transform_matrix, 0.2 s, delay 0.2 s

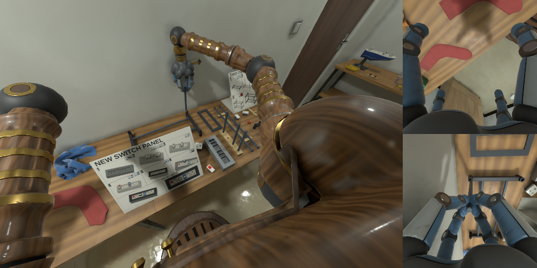R 808 -355 1042, 1 -2 -100, -66 75 -2, 6, tips 0 -14 178, 13 -1 178, 0 12 177, -13 -1 178. L 471 565 1131, 0 0 -100, 0 -100 0, 195, tips 0 110 179, 110 0 179, 0 -110 179, -110 0 179. Base. Head -32 51. Camera 102 -41 1537, 53 -33 -78, -53 -85 0
right matrix: -0.751 -0.660 0.007 0.808 -0.660 0.751 -0.017 -0.355 0.006 -0.018 -1.000 1.042; gripper: 0.006; thumb: 0.000 -0.014 0.178; index: 0.013 -0.001 0.178; middle: 0.000 0.012 0.177; ring: -0.013 -0.001 0.178
left matrix: 1.000 0.000 -0.002 0.471 0.000 -1.000 0.001 0.565 -0.002 -0.001 -1.000 1.131; gripper: 0.195; thumb: 0.000 0.110 0.179; index: 0.110 0.000 0.179; middle: 0.000 -0.110 0.179; ring: -0.110 0.000 0.179
base: 0.000 0.000 0.000
head: -0.556 0.895

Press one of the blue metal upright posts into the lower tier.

right matrix: -0.751 -0.660 0.000 0.808 -0.660 0.751 -0.019 -0.355 0.012 -0.014 -1.000 1.046; gripper: 0.000; thumb: 0.000 0.009 0.163; index: -0.020 -0.001 0.153; middle: -0.001 -0.021 0.152; ring: 0.021 -0.002 0.151
left matrix: 1.000 0.000 -0.002 0.471 0.000 -1.000 0.001 0.565 -0.002 -0.001 -1.000 1.132
